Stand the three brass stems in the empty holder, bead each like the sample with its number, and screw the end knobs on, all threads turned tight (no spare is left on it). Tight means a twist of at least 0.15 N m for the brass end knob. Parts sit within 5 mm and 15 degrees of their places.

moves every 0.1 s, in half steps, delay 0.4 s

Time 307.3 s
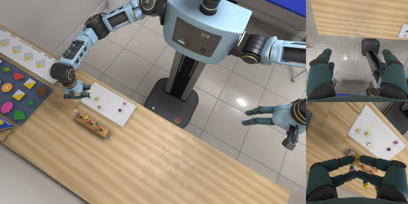C568 R424725344500600500598500520008t519488608i519513608m481505607r481494607e445686418 L596641287500600500411500546111t519566631i519434631m481434631r481566631e649615334

R473510451498462500500
R483508472498480502500
R493506489
R498504498
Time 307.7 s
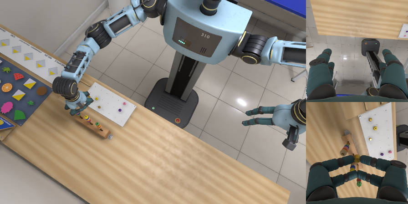C568 R427725328501600501570499572008t519488608i519513608m481505607r481494607e449682399 L597641287500600500411500546111t519566631i519434631m481434631r481566631e649615334

R502504502
hold
hold
hold
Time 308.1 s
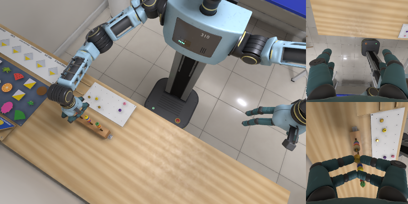C568 R425726324501600500563499578008t519488608i519513608m481505607r481494607e451680395 L596641287500600500411500546111t519566631i519434631m481434631r481566631e649615334

hold
hold
hold
hold
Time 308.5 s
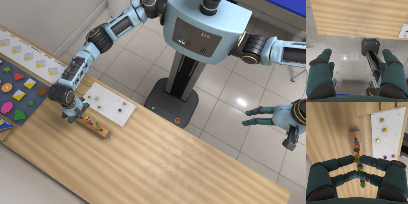C568 R425726323500600500563500578008t519488608i519513608m481505607r481494607e451680395 L596641287500600500411500546111t519566631i519434631m481434631r481566631e649615334

R500500504
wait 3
R495502508
R489504511
R489506511
R491504507
R498504504
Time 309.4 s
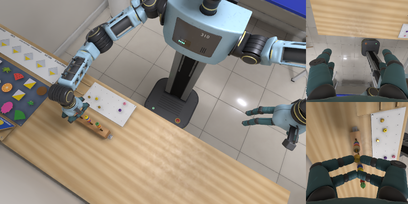C568 R424727324500600500563500578008t519488608i519513608m481505607r481494607e451680395 L596641287500600500411500546111t519566631i519434631m481434631r481566631e649615334

R500504504
R502506502
R502506502
R502506502
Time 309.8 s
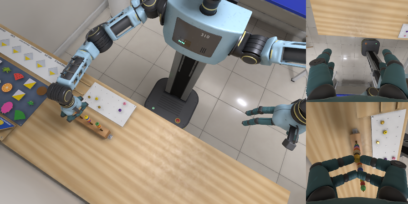C568 R423728325501600500563500578008t519488608i519513608m481505607r481494607e451681396 L596641287500600500411500546111t519566631i519434631m481434631r481566631e649615334

hold
R500502504
hold
hold
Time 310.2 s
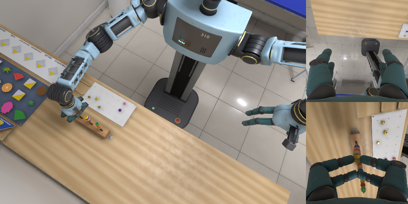C568 R423729325500600500563500578008t519488608i519513608m481505607r481494607e451681396 L596641287500600500411500546111t519566631i519434631m481434631r481566631e649615334

R500500502500510500500
R498500500500524500500
R496500498500548500500
R492500495500570500500
R489500493500598500500
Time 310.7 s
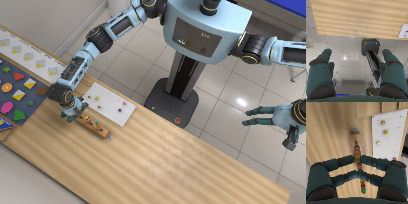C568 R422729325500600500563500578008t519488608i519513608m481505607r481494607e451681396 L597641287500600500411500546111t519566631i519434631m481434631r481566631e649615334

R485500494500620500500
R480500498500634500500
R480500502500638500500
R479500508500640500500
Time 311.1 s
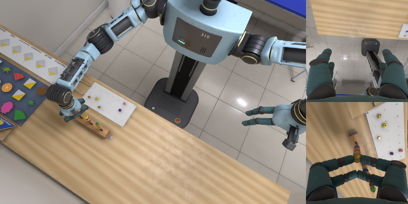C568 R421730324500600500583500555008t519488608i519513608m481505607r481494607e452681395 L596641287500600500411500546111t519566631i519434631m481434631r481566631e649615334

R481500510500640500500
R482500516502642500500
R486500519502642500500
R489500523502642500500
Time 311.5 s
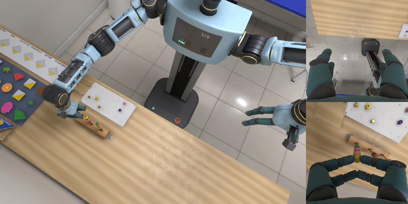C568 R418730323501600500598499481008t519488608i519513608m481505607r481494607e454680391 L597641287500600500411500546111t519566631i519434631m481434631r481566631e649615334

R495500524500642502500
R499500526500642502500
R503500525500642500500
R507500525500642500500e502524516
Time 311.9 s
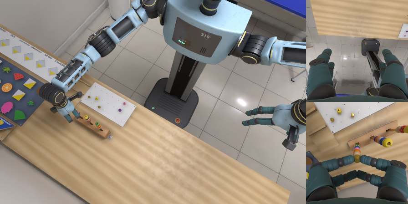C568 R415730326501600500551500414008t519488608i519513608m481505607r481494607e454681391 L597641287500600500411500546111t519566631i519434631m481434631r481566631e649615334

R512500521500640500500e504524515
R516500518500640500500e507526511
R519500514500642500500
R521500510500642498500
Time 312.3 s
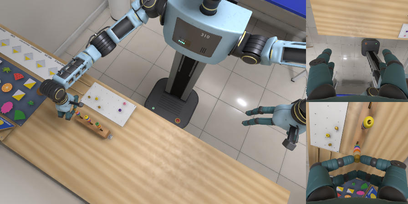C568 R415730330500600500459500409008t519488608i519513608m481505607r481494607e454686395 L596641287500600500411500546111t519566631i519434631m481434631r481566631e649615334

R523500509500642498500
R524500503502642498500
R522500498502642500500
R521500492502640500500
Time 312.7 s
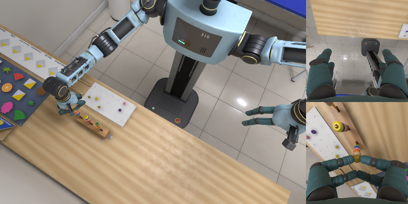C568 R417730332500600500409500459008t519488608i519513608m481505607r481494607e455690397 L596641287500600500411500546111t519566631i519434631m481434631r481566631e649615334

R519500488502640500500
R518500486500640500500
R512500483500642500500
R508500481502642500500
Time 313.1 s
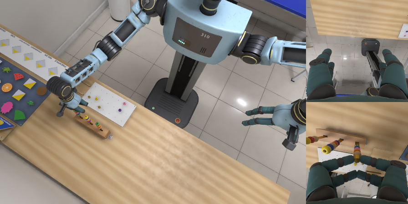C568 R421730332500600500414501550008t519488608i519513608m481505607r481494607e461696394 L596641287500600500411500546111t519566631i519434631m481434631r481566631e649615334

R504500482502634500500e522486466
R501498488502594500500
R501500494500550502500
R500500500
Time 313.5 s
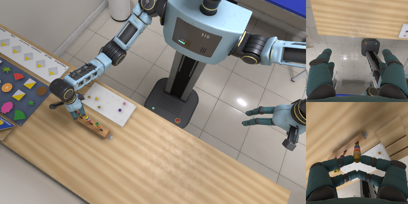C568 R423730329501600499470501595008t519488608i519513608m481505607r481494607e465697390 L597641287500600500411500546111t519566631i519434631m481434631r481566631e649615334

hold
hold
R500500504500496500500t500504497i500493496m500495496r500505496
R500498504500494498500t500501499i500498499m500498499r500502499
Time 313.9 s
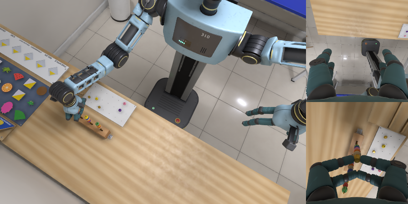C568 R424730327500600500521500598008t519488608i519513608m481505607r481494607e468695386 L597641287500600500411500546111t519566631i519434631m481434631r481566631e650615334

R502498504500490498500t500499500i500501500m500501500r500499500
R502498504500484500500t500497500i500503500m500503500r500497500
R501498508500462500500t500495500i500505500m500505500r500495500
R501496512500436500500t500494500i500506500m500509500r500491500
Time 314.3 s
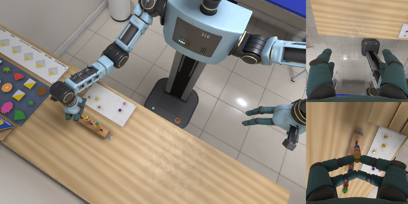C568 R424730327500600500521500598008t519488608i519513608m481506607r481494607e468695386 L597641287500600500411500546111t519566631i519434631m481434631r481566631e650615334

R498494518498406500500t500496500i500504500m500509501r500491501
R496492522498382500500t500499500i500501500
R491492523498368500500i500499500
R488490521500362500500m500502501
